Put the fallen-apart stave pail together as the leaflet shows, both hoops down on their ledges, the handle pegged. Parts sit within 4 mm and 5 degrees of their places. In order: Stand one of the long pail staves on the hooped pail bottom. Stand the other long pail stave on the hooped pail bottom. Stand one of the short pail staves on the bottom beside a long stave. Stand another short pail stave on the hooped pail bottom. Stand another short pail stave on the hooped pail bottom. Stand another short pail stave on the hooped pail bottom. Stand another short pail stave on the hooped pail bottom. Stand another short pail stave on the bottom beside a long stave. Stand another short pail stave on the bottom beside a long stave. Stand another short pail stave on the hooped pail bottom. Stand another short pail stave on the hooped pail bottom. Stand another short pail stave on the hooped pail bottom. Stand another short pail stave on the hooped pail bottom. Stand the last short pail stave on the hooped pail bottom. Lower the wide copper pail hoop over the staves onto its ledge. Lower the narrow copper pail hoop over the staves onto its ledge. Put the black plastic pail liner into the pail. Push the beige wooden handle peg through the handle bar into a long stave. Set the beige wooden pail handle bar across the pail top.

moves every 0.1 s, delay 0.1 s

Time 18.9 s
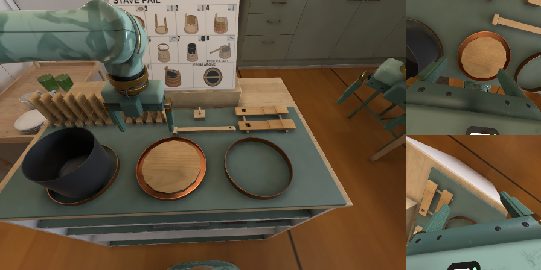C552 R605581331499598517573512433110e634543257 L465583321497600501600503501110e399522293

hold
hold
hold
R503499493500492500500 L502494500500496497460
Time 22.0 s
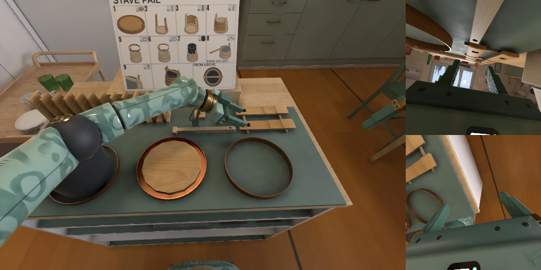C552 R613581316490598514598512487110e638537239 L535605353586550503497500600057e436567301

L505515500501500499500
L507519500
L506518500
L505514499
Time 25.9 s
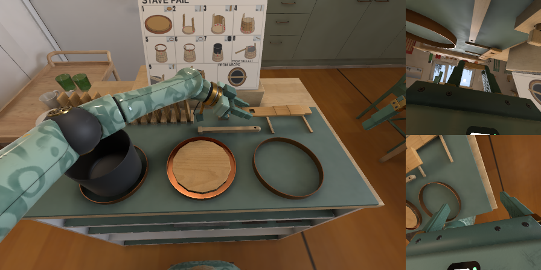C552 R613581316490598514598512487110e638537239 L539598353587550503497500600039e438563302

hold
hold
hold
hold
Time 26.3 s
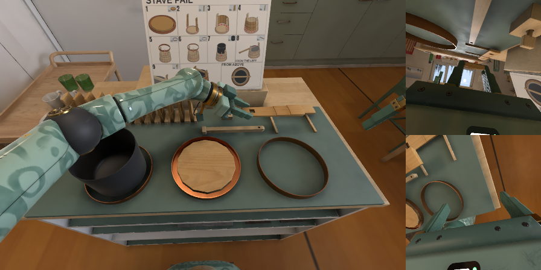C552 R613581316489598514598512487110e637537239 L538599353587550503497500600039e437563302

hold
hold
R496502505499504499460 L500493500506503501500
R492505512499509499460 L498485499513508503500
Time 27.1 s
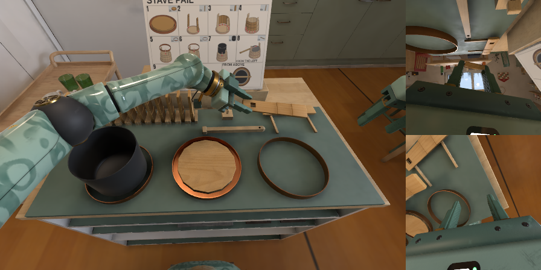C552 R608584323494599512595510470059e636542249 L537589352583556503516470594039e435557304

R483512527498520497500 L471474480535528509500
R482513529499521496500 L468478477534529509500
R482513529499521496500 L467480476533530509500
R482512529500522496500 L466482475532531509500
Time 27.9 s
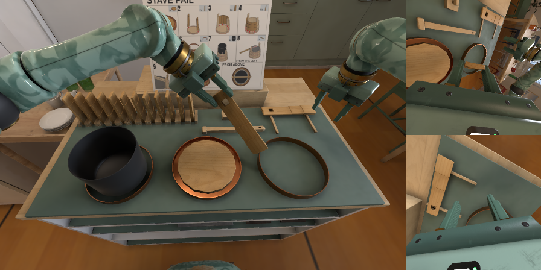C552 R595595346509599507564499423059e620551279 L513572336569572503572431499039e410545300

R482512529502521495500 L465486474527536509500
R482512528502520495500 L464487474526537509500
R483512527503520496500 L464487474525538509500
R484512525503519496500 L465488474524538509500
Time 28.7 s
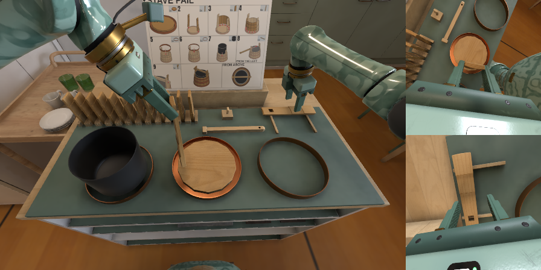C552 R581605369524597501510498401059e593553301 L483562314550587502520491402039e392540290

R496503507 L497510498505510502500
R499500502501501500500 L499503499501503501500
R501499500
hold
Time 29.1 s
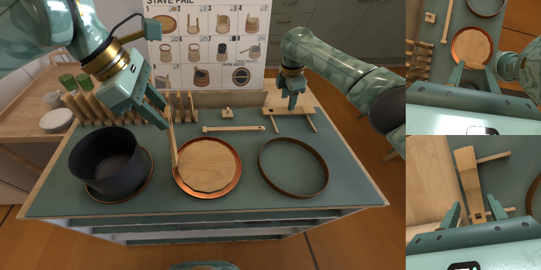C552 R579607372526597500503500400059e588553303 L481566313547588501503500400039e391543289

hold
hold
hold
hold
L500500499
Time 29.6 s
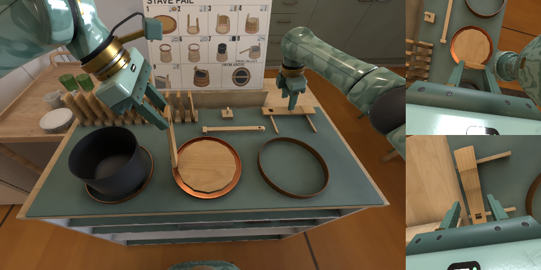C552 R579607372526597501503500400059e588553303 L481566313547589501503500400039e391543289

hold
R500499499
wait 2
R499509499 L500504499501500500500
R498518499 L499509499
R499522499 L499509499
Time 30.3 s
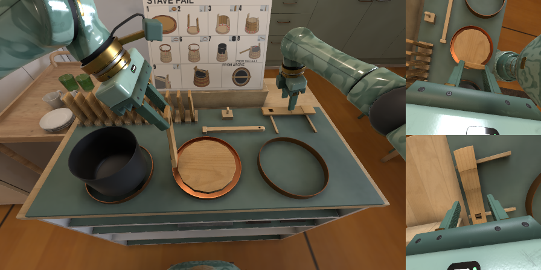C552 R579607372526597501503500400059e588553303 L481566313547589501503500400039e391543289

R501519499 L500507500
R501515499 L501506499
R501511499 L501507499
R500505500 L500508499
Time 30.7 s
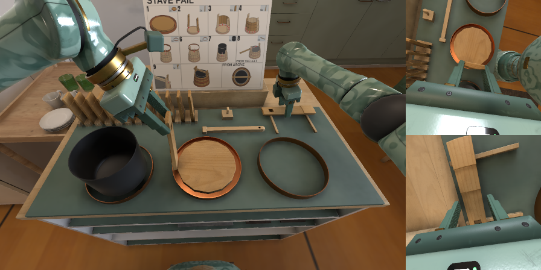C552 R579617372526597500503500400059e586557303 L481570313547588502503500400039e391546289

R500502500500500500460 L499509499
R500501500500500500460 L500508499501500499500
R500500499500500500460 L500506500
R500500499500500500490
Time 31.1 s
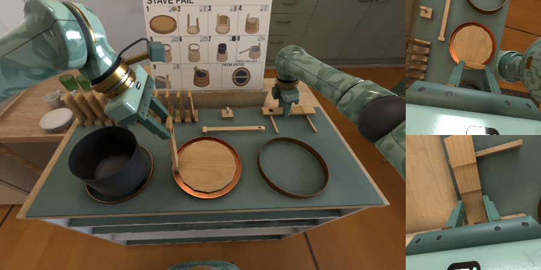C552 R579618372526597500503500400041e585558303 L481574313547588502503501400039e390549288

R501500499500500500490
R501500500500500500490
hold
hold
hold
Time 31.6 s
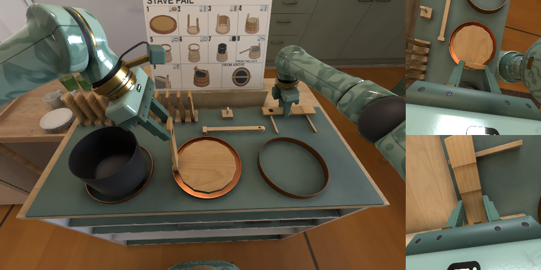C552 R579618372526597500503500400040e585558303 L481575313547588502503501400039e390549288

R500496499
R500491499
R500483500
R500477500500500501500
R498470499500500507500
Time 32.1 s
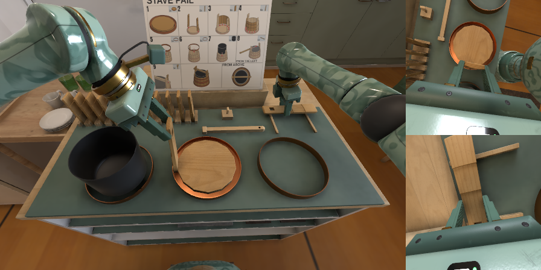C552 R579615372526597500503500400040e586557303 L480575313547588502503501400039e390549288

R496466497500500513500
R494462490500500518500 L501500499
R490462479499500521500
R486468463499500525500
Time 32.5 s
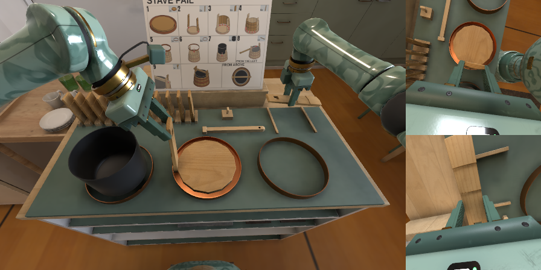C552 R577601371510600501503501400040e594551301 L481575313547588502503501400039e390549288

R481475449498500528500
R478480441498500529500
R473483439497500530500
R466484441497499530500
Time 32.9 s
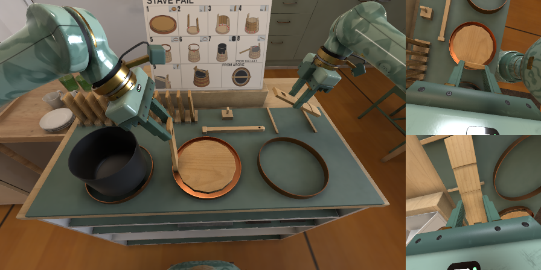C552 R570590352473596501502502400040e614552286 L481575313547588502503501400039e390549288

R459484446498499530500
R451483452498499530500
R445482458498499531500
R441483465498499531500
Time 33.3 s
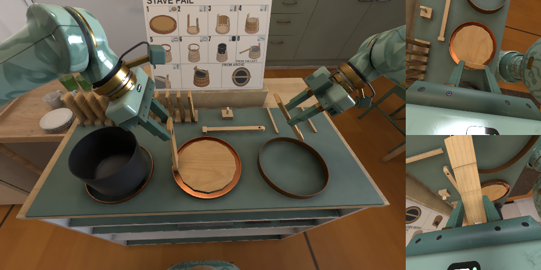C552 R556584332440580500502501400040e626556270 L481575313547588502503501400039e390549288

R441485470499500529500
R448490475499500526500
R460497480499500521500
R477507488499500516500
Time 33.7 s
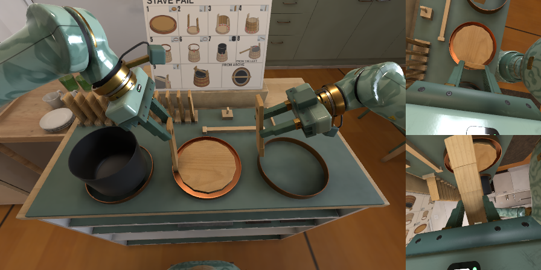C552 R530578317411546498503500400040e626563264 L481575313547588502503501400039e390549288

R489513495500500512500
R497510499
hold
hold
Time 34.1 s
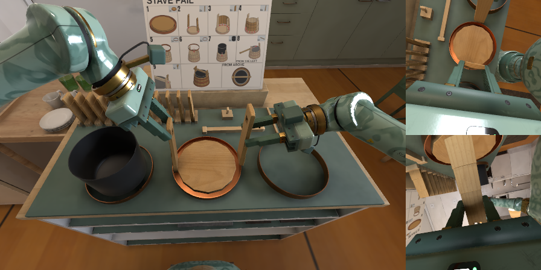C552 R524581314405530497503500400040e624571261 L481575313547588502503501400039e390549288

hold
hold
R498505500499500501500
R497509500
R498509500
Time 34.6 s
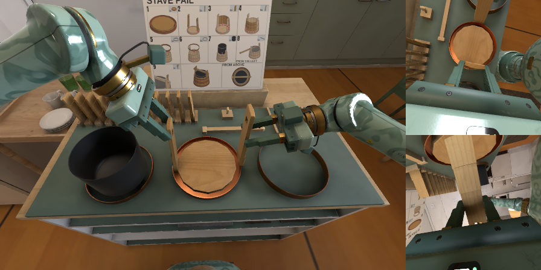C552 R524582314405530497503500400040e624572262 L481575313547588502503501400039e390549288

R499507500
R499506499
R500507499
R500509500
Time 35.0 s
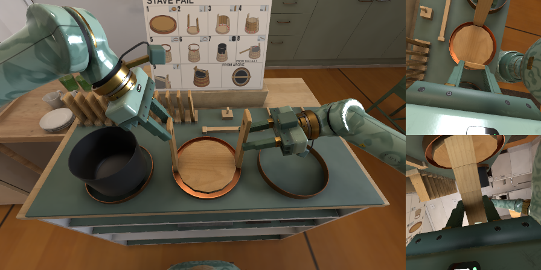C552 R523585314404529497503499400040e623573261 L481575313547588502503501400039e390549288

R500510500500500501500
R499508499
R499505499
hold
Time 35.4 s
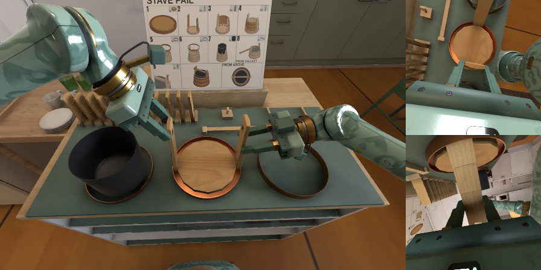C552 R523589314404529497503499400040e623575261 L481575313547588502503501400039e390549288

R499501500
hold
hold
R499500499500500501520 L500500500500500500521
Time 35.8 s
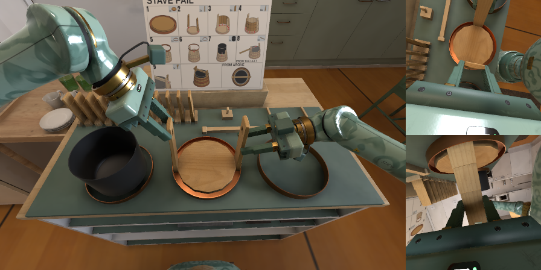C552 R523590314404529497503499400040e623575261 L481575313547588502503501400039e390549288

hold
hold
hold
R501499500 L499499499
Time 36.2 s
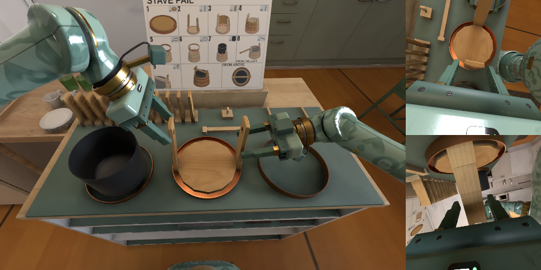C552 R523590314404528497503499400060e623576260 L481575313547588502503501400060e390549288

R505497500 L497495499
R511496500 L494489499
R519494500 L491481499
R523492500 L489475499
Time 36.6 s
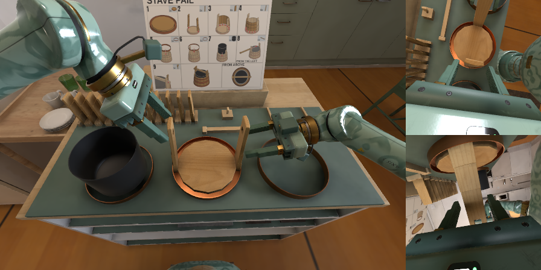C552 R525590314404528497503499400060e624575259 L479573313547588502503501400060e389548287

R516494500 L493466500
L497458500
L500453500
L500455499
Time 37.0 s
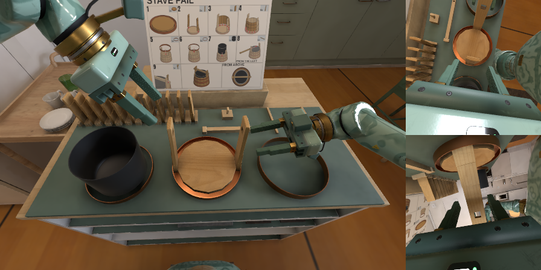C552 R531588314404528497503499400060e626571257 L476557313547588502503501400060e388539287

L501472499
L500490500
hold
hold
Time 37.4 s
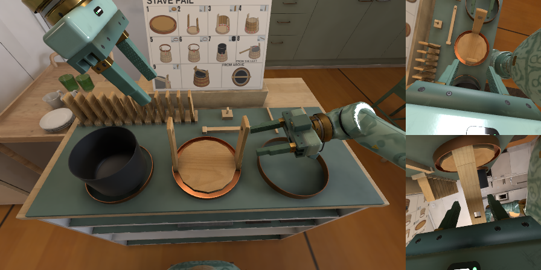C552 R531588314404528497503499400060e626571257 L476547313547588502503501400060e390530288

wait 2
R500503500 L500502500
R500510500e501507502 L500509500499500500500e499508502
R500518500499500500500e503514503 L500518501e497514503
R500525501e503520504 L500526502e495519504
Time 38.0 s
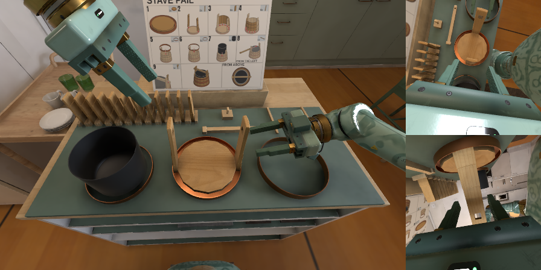C552 R531589314404528497503500400060e626571257 L476548312547588502503501400060e390531288

R500527501e503521503 L500527501e495521504
R500525499e503520503 L500525499e495521504
R500521498e503518503 L500521498e496519505
R500517499e504516503 L500517498e497516505
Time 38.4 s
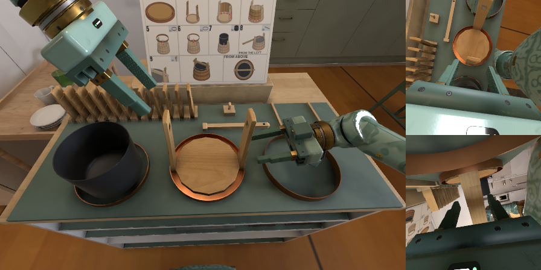C552 R531590310404528497503498400060e628571254 L477549309547588501503500400060e388530286

R500510499501500500500e505513503 L500510498e498512505
L500503498e498505502
hold
L500498498501500500500
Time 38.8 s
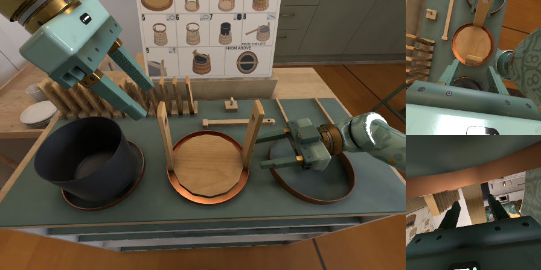C552 R532587305404529497503499400060e630567250 L477546303547588501503500400060e387526283

hold
hold
R508500500500500496500 L500494501498496501464
R519498499500500492500 L498488503495492502500
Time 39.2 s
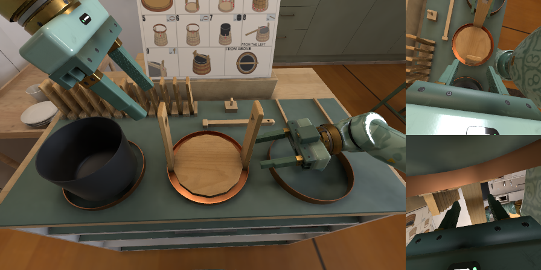C552 R532587306404528497503499400060e629568250 L477546304547588502503501400060e387526283

R536497499501500485500 L494491514492486504500
R550497499501500478500 L488499527490480506500
R561495500501500473500 L483509543487472508500
R567494499501500471500 L480517554485464510500
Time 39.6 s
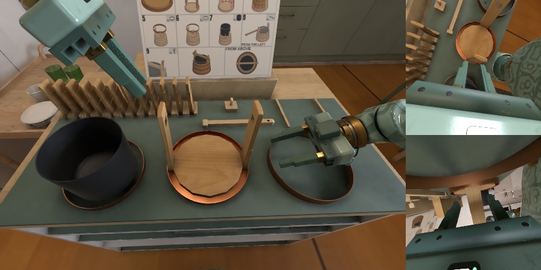C552 R545586305412547498502500400060e634555247 L474543310542591501522491403024e389521283

R570494499501499470500 L486522560486460512500
R570494499500499470500 L496524562487458513500
R568494500500500471500 L510525561489457513500
R562494500501500474500 L521525558491457513500
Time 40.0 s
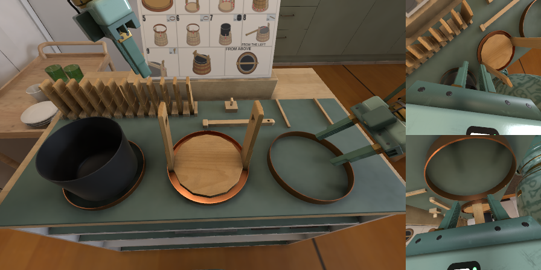C552 R574584305439579498503500400060e638540240 L469552334526597499571480433024e400516290

R546495499501500480500 L525524551494460512500
R529497499500499487500 L523524542496464511500
R513498499500499493500 L515524525499473509500
R504499500 L507522512500481506500
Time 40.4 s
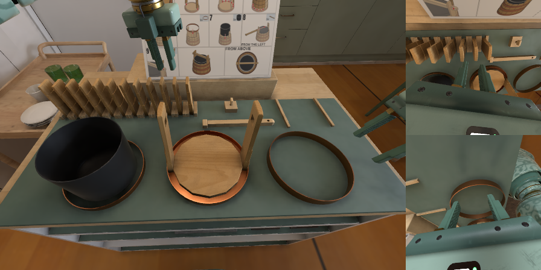C552 R592582305462593499502500400060e638536237 L477560354511599498597488479024e428515300

L501513503501490503500
hold
hold
hold
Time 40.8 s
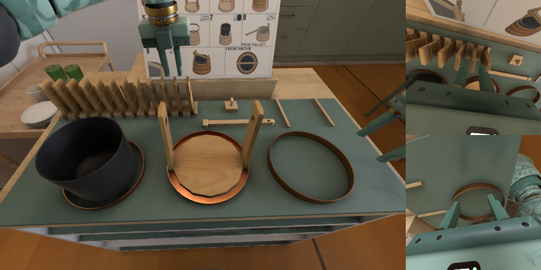C552 R595582305466594499503500400060e638536238 L479568359504600498600496503024e435518301

L501506500
L501513500
L501518500
L500518500
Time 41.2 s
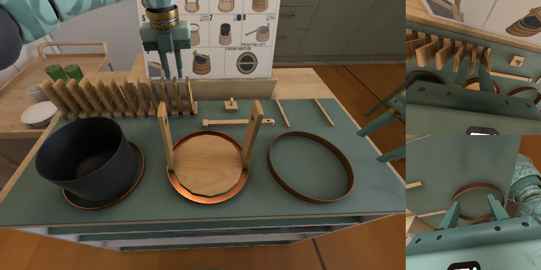C552 R595582305466594499503500400060e638537238 L480571359504600499600496503024e434519301

L501513499
L500507500
hold
hold
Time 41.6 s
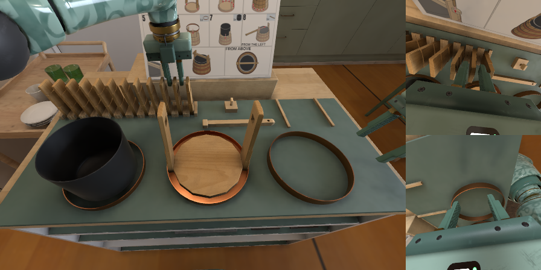C552 R595582305466594499503500400060e638537238 L480576359504600499600496503024e434522302

L500499499501501500476
hold
L500499499500500500500
hold
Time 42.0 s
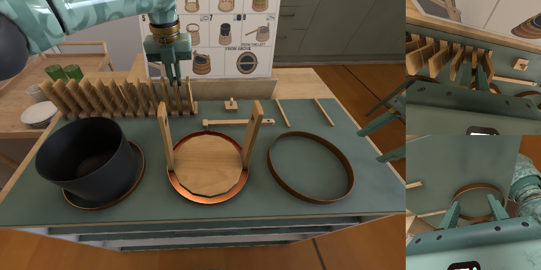C552 R595582305466594499503500400060e638537238 L480576359504600500600496502009e433522302

hold
hold
L499496500
L500491500
L500484499
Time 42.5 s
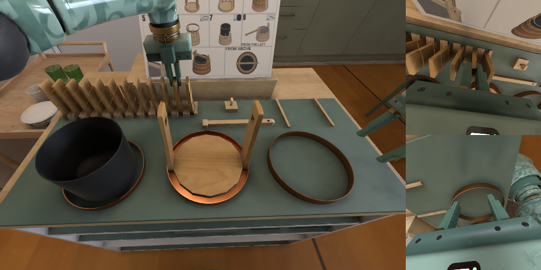C552 R595582305466594499503500400060e638537238 L480576359504600499600496502009e433522302

L500478498500499500500
L500471497499496499500
L500466494497493498500e501492497
L498466483497491498500e488490496
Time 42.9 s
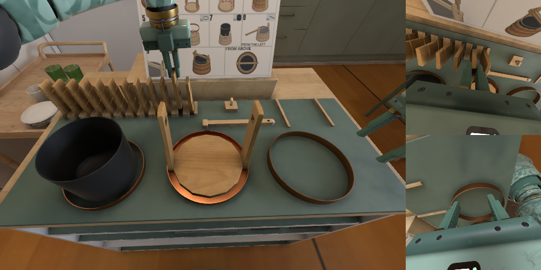C552 R595582305466594499503500400060e638537238 L480567358505600499600495505009e434518301

L497470471497490499500
L507478462498490499500
L520490458499490500500
L535501459499490500500
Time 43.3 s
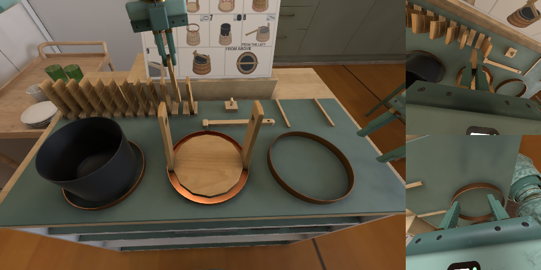C552 R595582305466594499503500400060e638537238 L481555348507600497598493519009e427511298

L545508461498490500500
L552511465498489500500
L556511469499489500500
L559510474500489500500
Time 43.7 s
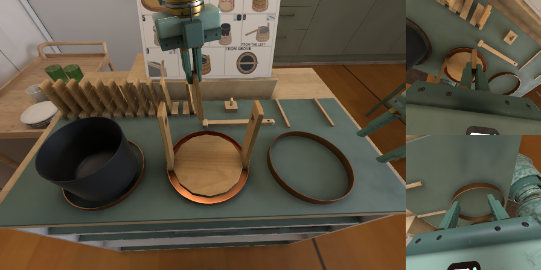C552 R595582305466594499503500400060e638537238 L495557334507600497595494531009e432506297

L559510478501490500500
L552511482502493500500
L542513485503497501500e536511499
L523516489e518513502
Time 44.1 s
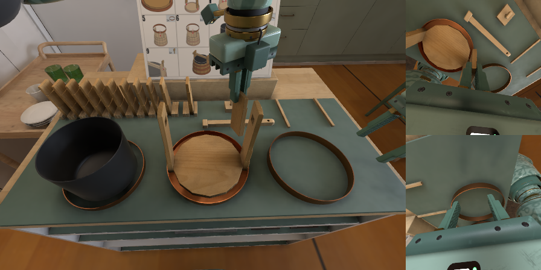C552 R594582305466594499503500400060e638537238 L521562323506600498589495546009e451505295

L506517493502501501500e503509503
L498510496e498503502
Le497502501
hold
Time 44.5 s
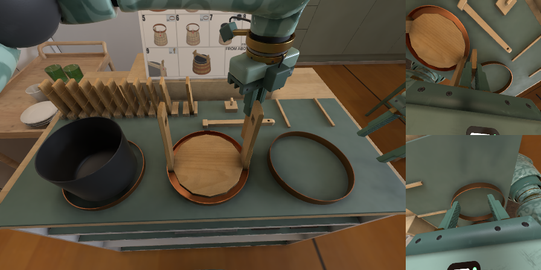C552 R595581305466594499503500400060e638536238 L527568319505600501589495546009e456509296

hold
hold
hold
L493501495
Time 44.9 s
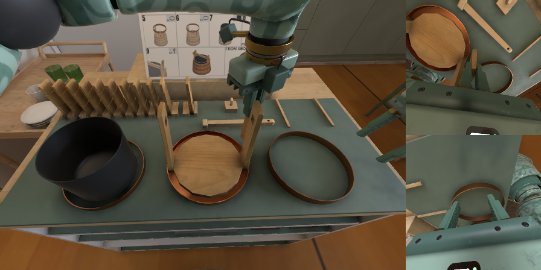C552 R595582305466594499503500400060e638537238 L527568319505600501589495546009e455510296

L486504492500499501500
L486504493
L491503495
L496503497
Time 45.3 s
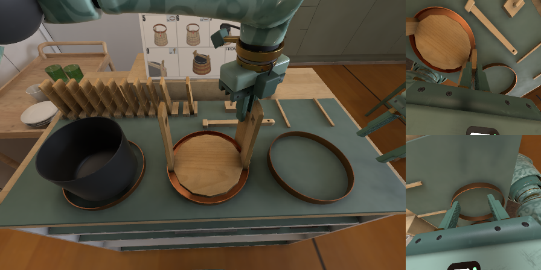C552 R595582305466594499503500400060e638537238 L522569317504600501588496546009e451509297

L498503499
L499505499
L500507499
L500509500
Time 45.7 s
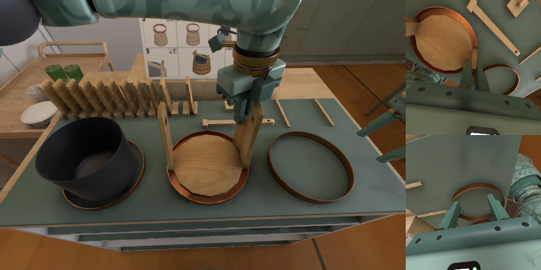C552 R595582305466594499503500400060e638537238 L522572317504600501588496546009e450509297

L500510500
L500508499
L500505499
hold
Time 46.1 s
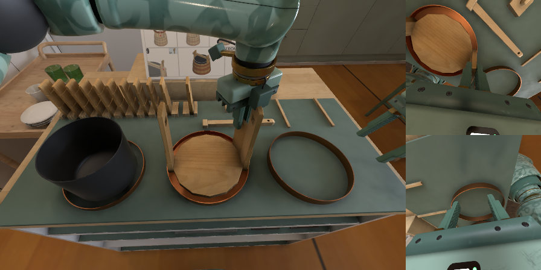C552 R595582305466594499503500400060e638537238 L522575317504600501588496546009e450511298

hold
hold
L499500500500500500515
hold
hold
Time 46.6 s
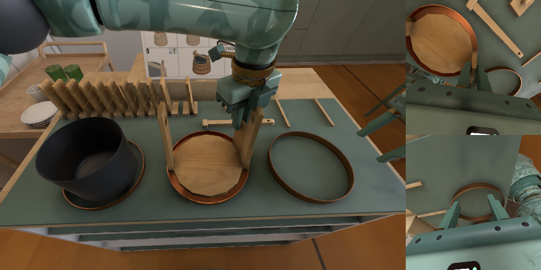C552 R595582305466594499503500400060e638537238 L522576317504600501588496546024e450512298

L500499499
L500496499
L500492499
L500486499
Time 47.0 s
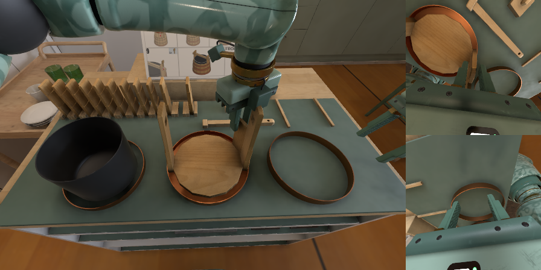C552 R595582305466594499503500400060e638537238 L521576317504600501588496546024e450511298

L500479500
L498475502501501500500
L495476506501504500500
L486481516502507500500
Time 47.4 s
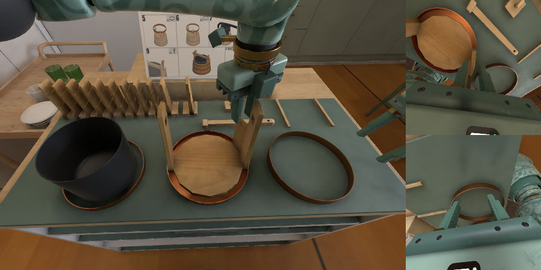C552 R594582305466594499503500400060e638537238 L521568317504600502589496546024e449507297

L475487529502510500500
L467494540503512501500
L462497546503513501500
L461499548504513501500
